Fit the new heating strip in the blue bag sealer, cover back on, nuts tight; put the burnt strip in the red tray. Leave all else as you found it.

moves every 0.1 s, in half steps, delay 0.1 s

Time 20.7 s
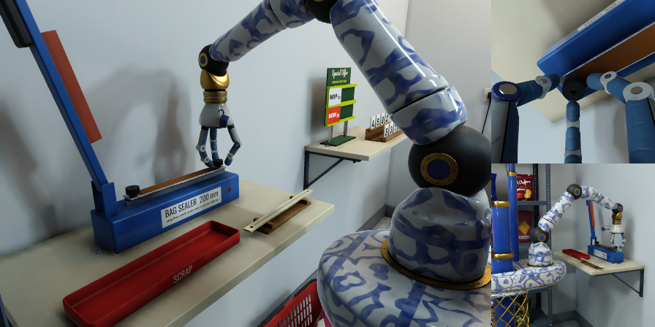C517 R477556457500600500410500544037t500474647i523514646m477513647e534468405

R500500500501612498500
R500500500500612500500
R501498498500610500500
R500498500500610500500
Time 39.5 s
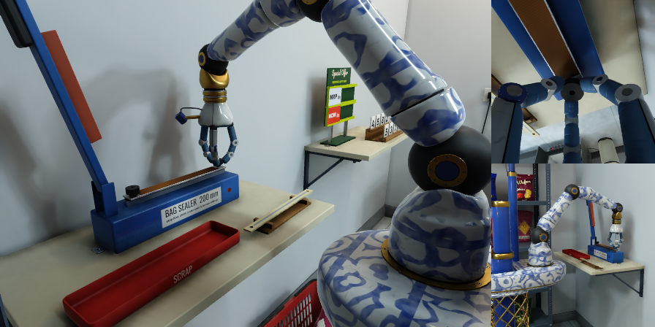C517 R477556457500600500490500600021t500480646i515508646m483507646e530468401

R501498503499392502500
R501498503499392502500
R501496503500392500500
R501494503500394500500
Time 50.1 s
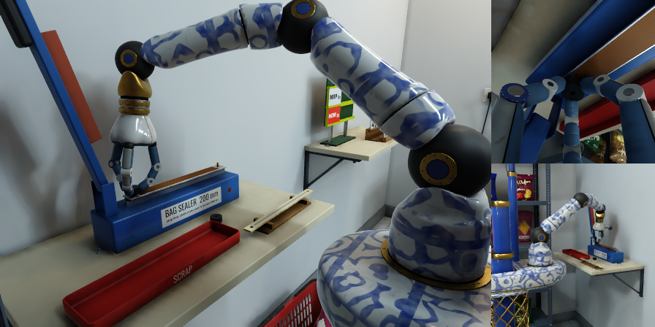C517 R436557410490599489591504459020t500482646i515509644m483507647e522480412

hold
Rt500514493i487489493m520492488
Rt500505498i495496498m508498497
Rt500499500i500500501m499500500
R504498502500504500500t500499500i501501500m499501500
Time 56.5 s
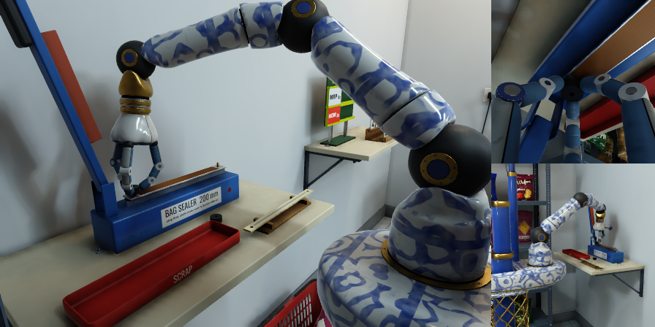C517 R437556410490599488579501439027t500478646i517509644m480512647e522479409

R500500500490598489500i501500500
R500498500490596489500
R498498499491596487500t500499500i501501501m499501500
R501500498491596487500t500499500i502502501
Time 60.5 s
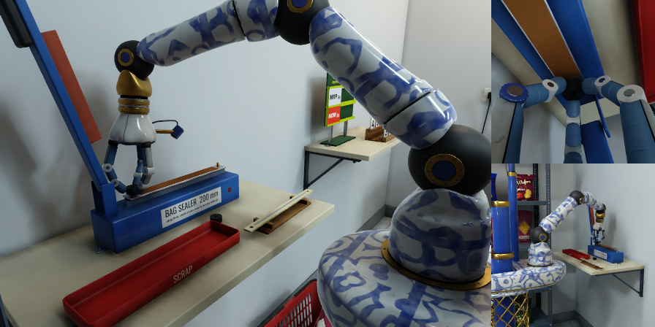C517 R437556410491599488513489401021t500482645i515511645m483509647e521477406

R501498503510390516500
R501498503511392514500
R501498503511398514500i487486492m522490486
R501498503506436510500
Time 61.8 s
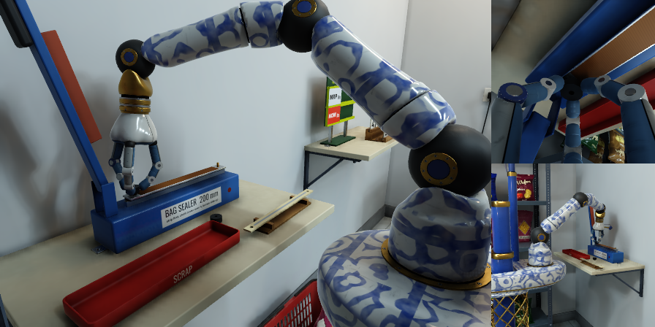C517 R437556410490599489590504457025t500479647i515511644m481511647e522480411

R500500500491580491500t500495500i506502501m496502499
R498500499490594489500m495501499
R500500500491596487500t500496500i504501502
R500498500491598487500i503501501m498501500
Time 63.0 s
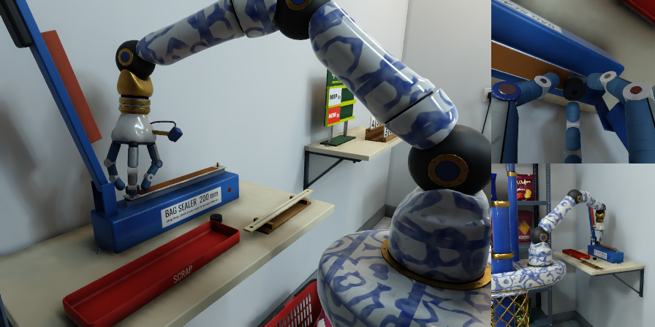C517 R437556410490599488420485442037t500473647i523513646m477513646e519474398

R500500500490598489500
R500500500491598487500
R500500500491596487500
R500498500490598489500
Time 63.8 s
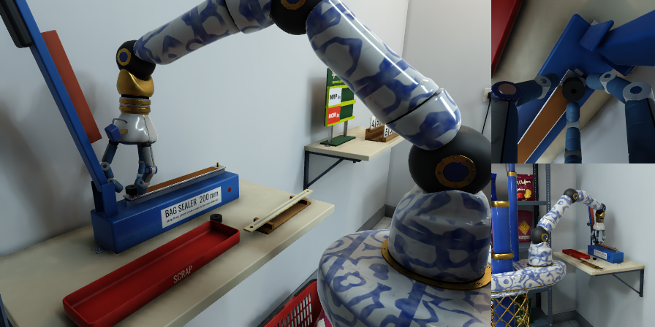C517 R437556410490599488421499561038t500473647i523513646m477513646e517473391

hold
Rt500503500i498499500m502499500
Rt500505500i493496500m507496500
R500498500500498500500t500505500i492495500m509495500
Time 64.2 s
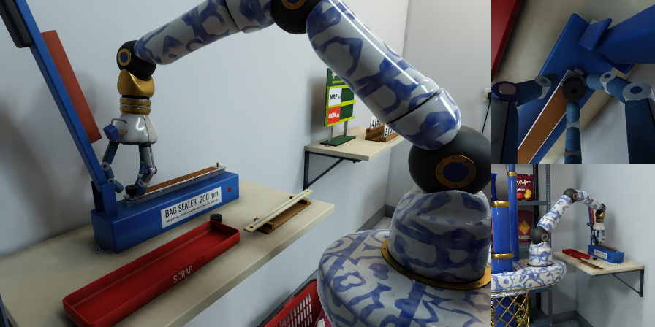C517 R437556410490599488421499561036t500475647i522513646m477513646e517473392

Rt500505500i496498500m504498500
R500500500500496500500t500505500i501500500m504498500
R500500500t500501499i497498499m502499499
Rt500506497i489493495m510494495
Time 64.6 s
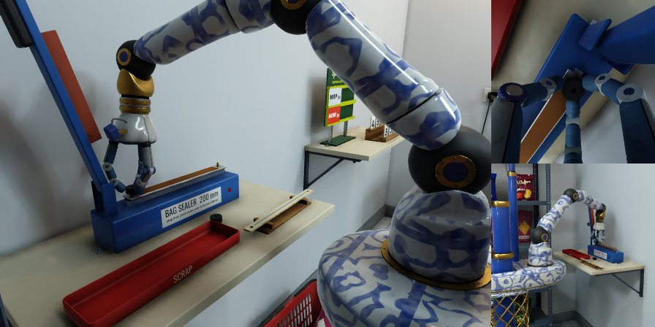C517 R437556410490599488420499560025t500480647i519511647m483510647e517473392

R500500500501496503500t500511495i483490492m515492492
R500500500501488503500t500511495
R500498500504452506500i486492492
R500498500508412511500i486491492
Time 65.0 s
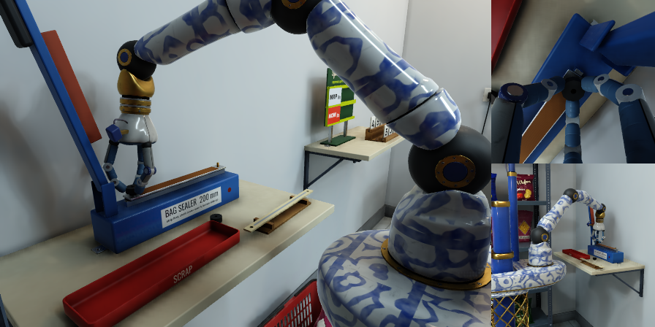C517 R437556410489599488415497552022t500481646i516510646m484509646e518474393

R502498501512394512500i486490492m515493492
R502498501511392514500t500511495i484488491m518492491
R502498501511392514500t500513494i482487489m520491489
R502498501511390514500i481486488m521490488
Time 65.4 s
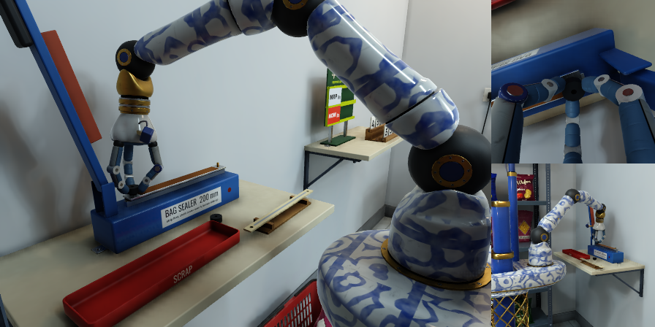C517 R437556410490599488403487477021t500482645i516511646m483509646e519474397

R502498501511390514500
R502498501511390514500
R502498501511390514500
R502498501511390514500
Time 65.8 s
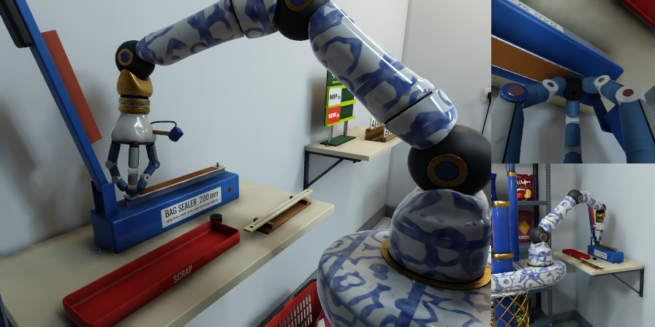C517 R437556410491599488454485413021t500483645i515511646m483509647e520476402

R502498501511392514500i483484489m523490487
R501498503510390516500
R501498503510390516500i485484490m524491486
R501498503510390516500
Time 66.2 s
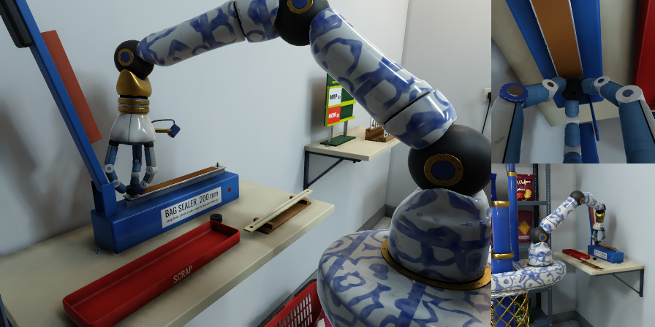C517 R437556410491599488543493410021t500482645i514511645m482509647e521478407

R501498503511390514500
R501498503511398514500
R501498503506438510500i486485491m525491485
R501500503502478505500
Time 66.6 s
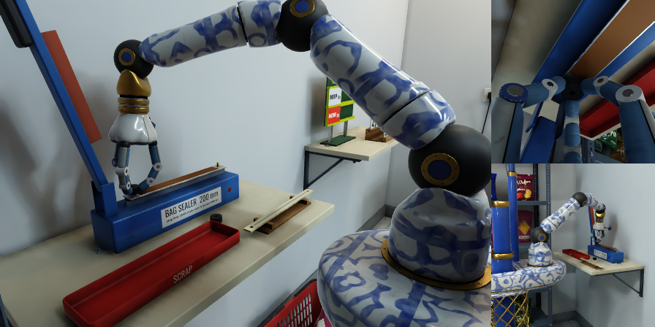C517 R437556410491599489589504455021t500481646i513510645m482509647e522480410

R501500503499496502500
Ri487486492m525492485
hold
Rt500511495i490490495m519493490
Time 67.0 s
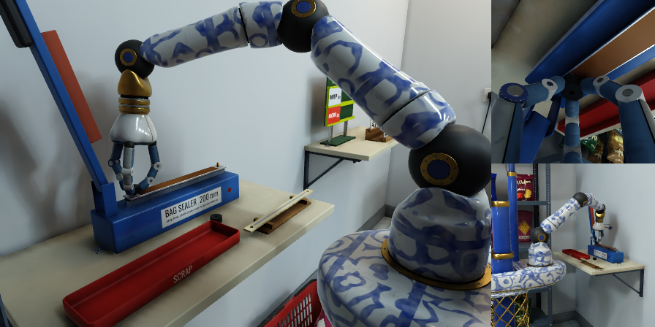C517 R437556410490599489591504460021t500481646i514510645m483509647e522480411

Rt500504498i496496498m507498497
R500500504500504500500t500499500i500501500m499500500
R500500504498506499500t500499500i501501500m499500500
R501500503498512499500t500498500i502501500m499500500
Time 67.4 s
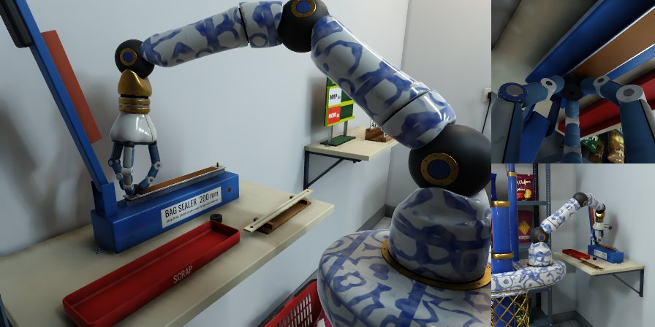C517 R437556410491599489591504458025t500479646i514511645m480510648e522480411

R500500500495546496500t500498500i502500500m499501499
R500500500491580491500t500495500i505502501m496503499
R500500500490594489500i506502501
R500498500490598489500i506502501m497503499
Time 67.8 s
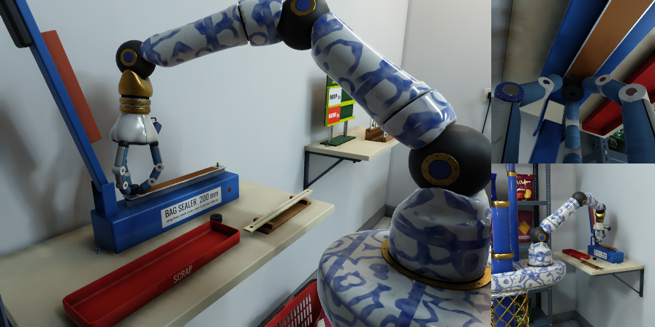C517 R437556410490599488552495415034t500475646i520512645m476512647e522478408

R501498498490596489500t500498500i504501501m500501500
R500500500491598487500
R498500499491598487500
R498500499490598489500
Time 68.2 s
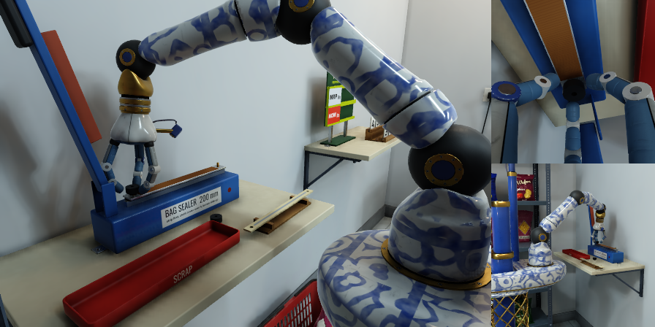C517 R437556410490599488489487401037t500473646i522513646m477513647e521476403

R500500500490596489500i501500500
R502498501490598489500
R500498500490596489500
R500500500489598486500
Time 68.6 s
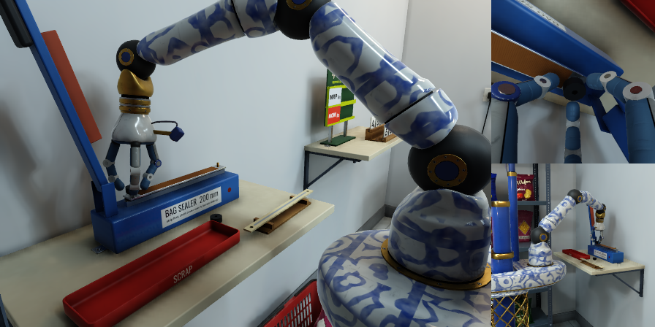C517 R437556410490599488425484435037t500473646i523513646m477513647e520475399

R500500500489598486500
R501500498490598489500
R501500498492596489500
R502500501490598489500
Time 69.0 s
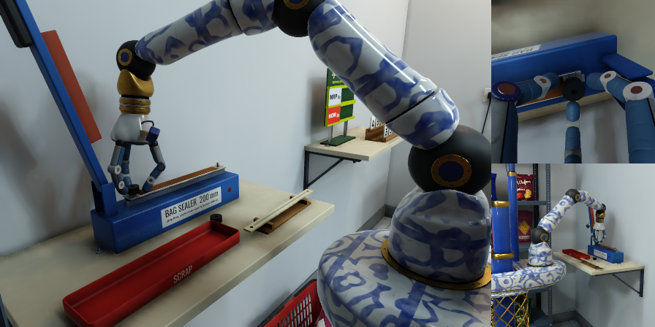C517 R437556410489599488401491513037t500473646i523513646m477513647e518474395

R500500500490598489500
R500498500490590489500
R500498500495556493500
hold
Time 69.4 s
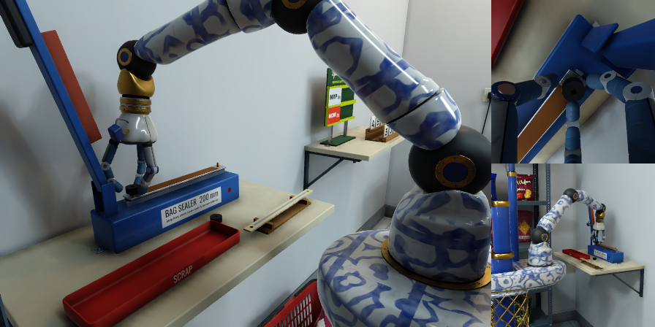C517 R437556410489599488420499561037t500473646i523513646m477513647e518473392

R500500500500502500500
hold
Rt500503500i498499500m503499499
Rt500508500i493496500m505497499
R502500501500498500500t500510500i492495500m505497500
Rt500505500i496498500m504498500
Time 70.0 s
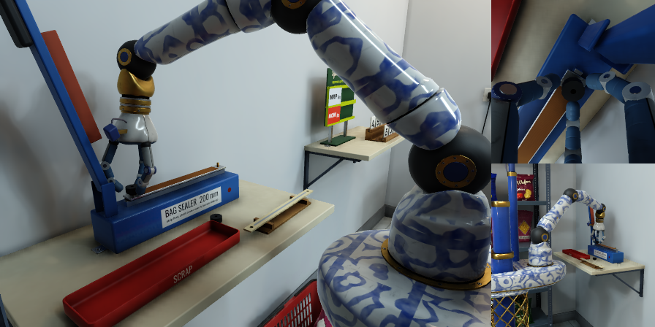C517 R437556410489599488421499561029t500478647i520511646m480512646e518473392

R500498500500498500500t500499500i500501500m504498500
R499500502500496500500t500502500i499499500m502499500
Rt500508497i491494496m507496497
R500500500500498500500t500514494i485491492m512493493
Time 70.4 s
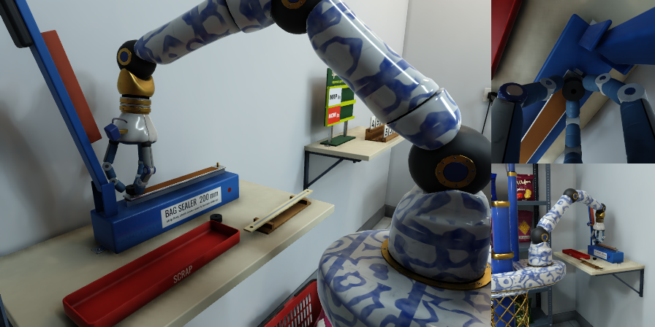C517 R437556410489599488420499559025t500479647i518511647m483509647e517473392

R500500500502488501500t500514494i484491492m513493493
R500498500505452507500
R500498500510414511500i486491493
R499498502511394514500t500513494i485489492m515494493
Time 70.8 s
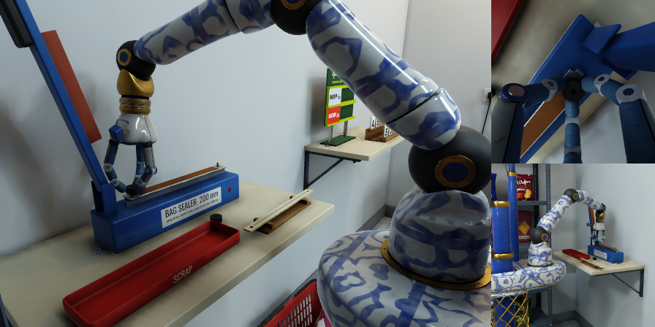C517 R437556410489599488408495538021t500482646i516511646m484508646e518473393

R499498502511390514500t500514493i483487490m517493491
R499498502511390514500t500516492i481486488m519492489
R500498500511390514500
R500498500511390514500
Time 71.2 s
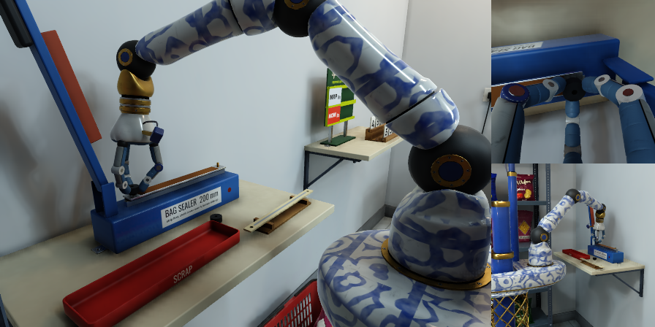C517 R437556410490599488416485448021t500483646i516511646m484509646e519475398

R500498500511392514500i482485488
R500498500511390514500
R500498500511392514500t500514493i483484488m521491488
R500498500511390514500
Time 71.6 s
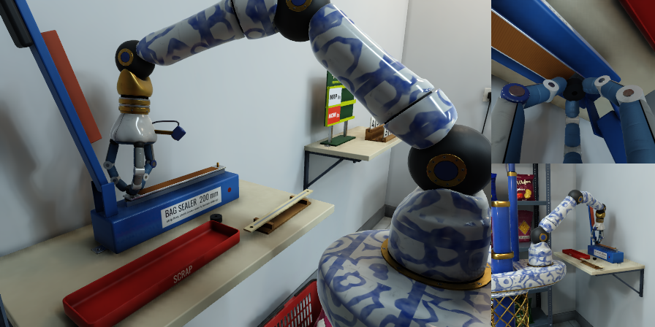C517 R437556410491599488472486405021t500483646i515512646m483508646e520476403

R502498501510390516500
R502498501510390516500
R502498501511392514500i485484490m523493487
R502498501511390514500
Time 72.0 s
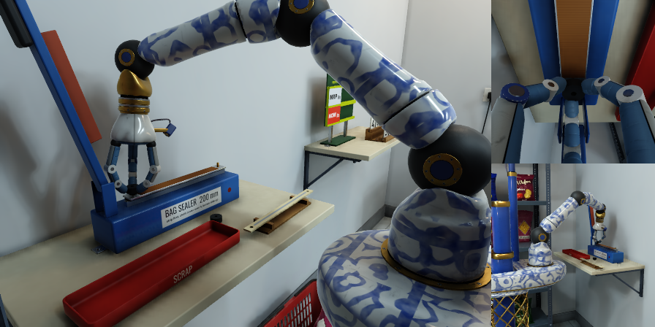C517 R437556410491599489552495415021t500482646i514511645m482508647e521478407

R502498501509398513500i487484491
R502498501505436509500
hold
R501498503499498502500
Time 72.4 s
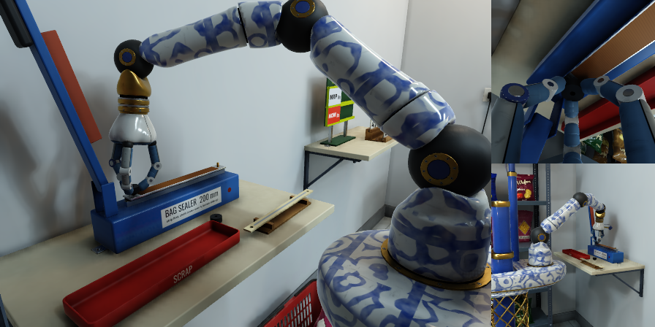C517 R436556410491599489591504459021t500482646i514510644m482508647e522480410

Rt499516492i487485492m524494486
Rt500512495i489490495m517494491
Rt500504498i496496498m507498497
Rt500499500i501500500m499500500
R501498503500504500500t500499500i501500500m499501500
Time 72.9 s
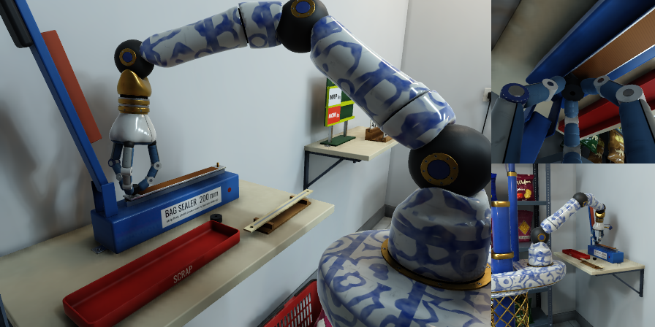C517 R436556410490599489591504459022t500481647i514511645m481508647e522480411

R502500501498514499500t500499499i502500500m499501499
R502500501494546495500t500498499i502501500m499501499
R500500500491578491500t500494499i506503500m496503499
R500500500490594489500t500494500i506502501m497504499
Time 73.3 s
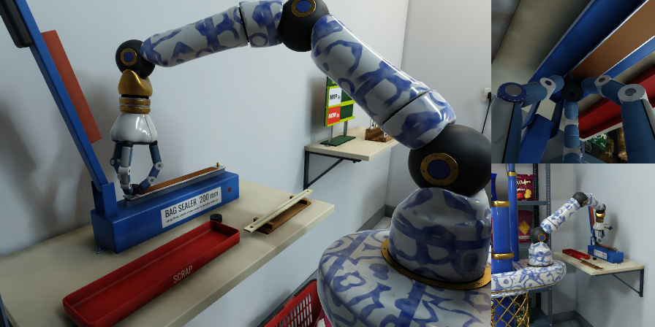C517 R437556410490599488573499432029t500477646i517512645m478510647e522479409

R500500500491598487500i505501502m498504500
R501498498491598487500i503500502
R501498498490598489500i502500501m500501500
R500498500490596489500
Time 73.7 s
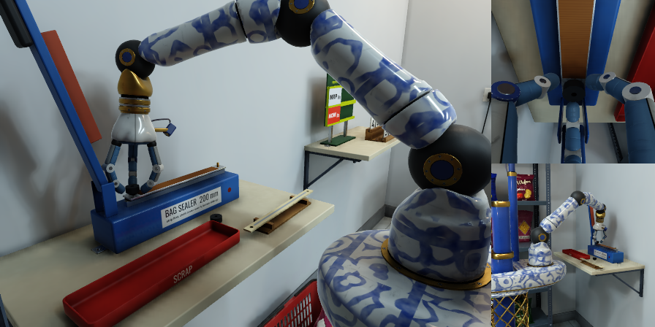C517 R437556410490599488517490402037t500473646i522513646m476514646e521476404

R500500500490596489500
R500500500491596487500
R500500500491598487500
R500500500490598489500
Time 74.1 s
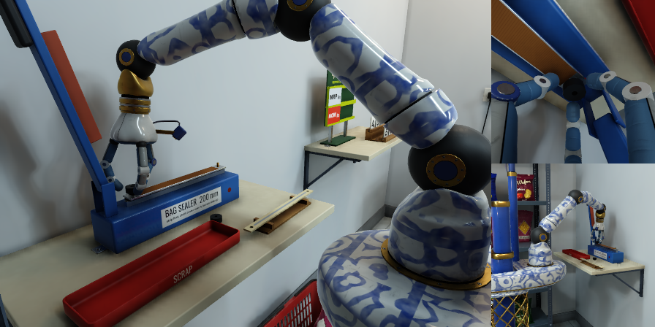C517 R437556410490599488439485422038t500473646i523513646m476514646e520475400

R500500500490598489500
R500500500490596489500
R501500498490598489500
R501498498490598489500
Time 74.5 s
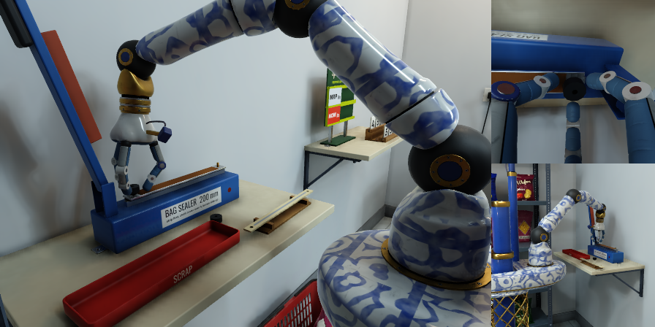C517 R437556410490599488404487476038t500473646i523513646m476514646e519474396

R500498500490598489500
R499500502489596486500
R500500500490590489500
R500500500495556493500
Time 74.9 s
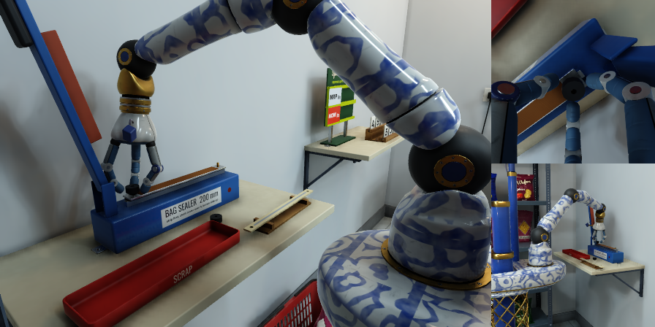C517 R437556410490599488412497547038t500473646i523513646m476514646e517473392

R502500501499520497500
hold
hold
R501498498500498500500t500502500i498499500m502499500
